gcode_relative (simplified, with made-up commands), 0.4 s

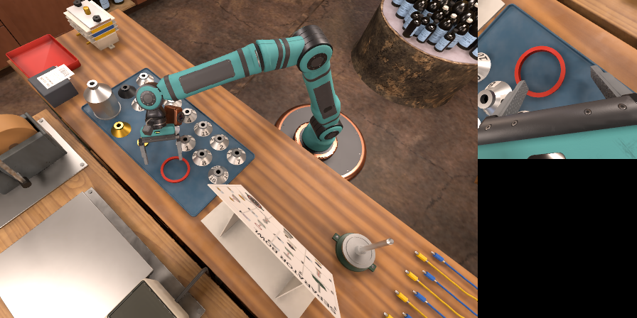R 907 -95 39, 23 60 -76, 93 -37 -1, 110. Base. Camera 961 377 874, -31 -35 -88, -84 53 8

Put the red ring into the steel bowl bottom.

G91 G1 X-6.3 Y14.8 Z22.1 A-0.3 B-0.4 C4.6 S110.0
